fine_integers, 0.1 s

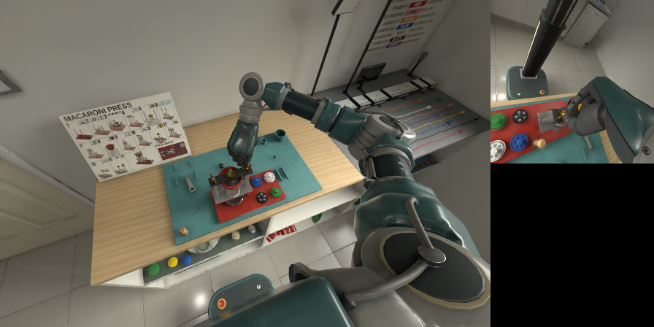R 444 -161 261, 0 -1 -100, -77 64 -1, 0, tips 15 36 123, 16 58 125, 6 44 73, -10 40 65, -21 39 59. Base. Camera 121 -30 762, 53 -20 -83, -36 -93 0
44397,-16074,26122,-13283,28458,-96,0,1532,3599,12340,1606,5783,12453,633,4367,7350,-958,4017,6509,-2129,3914,5861,0,0,0

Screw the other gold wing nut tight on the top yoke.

44357,-16086,26060,-17606,26079,-168,392,1497,3309,12477,1564,6077,12598,631,4361,7495,-980,4014,6674,-2045,3911,5929,10,11,0
